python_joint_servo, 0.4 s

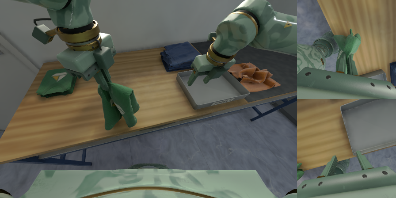R joints 108 51 -89 121 -126 109 25, 454 -205 175, 17 1 -99, 18 -98 2, 60. L joints 137 37 -105 124 150 -98 -1, 366 125 250, 0 -1 -100, 93 -37 0, 6. Torso joints 287. Base. Head 0 55. Camera 159 0 472, 57 0 -82, 0 -100 0
right.servo_j([1.884, 0.897, -1.560, 2.119, -2.195, 1.902, 0.433])
right.gripper.move(0.060)
left.servo_j([2.397, 0.641, -1.824, 2.156, 2.620, -1.709, -0.020])
left.gripper.move(0.006)
torso.move(0.287)
base.move(0.000, 0.000, 0.000)
head.move(0.000, 0.961)

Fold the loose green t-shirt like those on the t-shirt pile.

left.servo_j([2.468, 0.627, -1.889, 2.188, 2.630, -1.632, 0.242])
left.gripper.move(0.005)
